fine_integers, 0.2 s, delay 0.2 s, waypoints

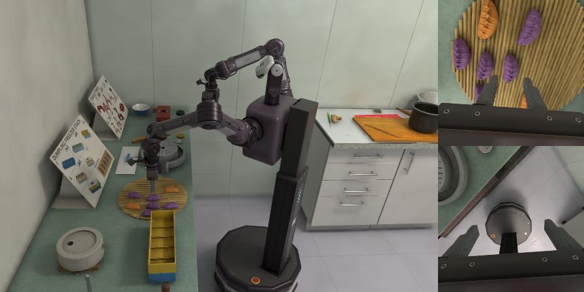R 439 -62 243, 0 0 -100, 0 -100 0, 110. L 365 509 84, 0 0 -100, 70 -72 0, 42. Base. Camera -536 1470 1055, 44 -75 -50, -84 -54 6
43945,-6247,24331,31393,3,-28,11000,36502,50856,8419,29103,11799,-38,4183,0,0,0

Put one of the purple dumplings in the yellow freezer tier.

43832,-6306,24369,31406,3,-13,11000,36487,50830,8008,28977,12030,33,4183,-5,-14,-1
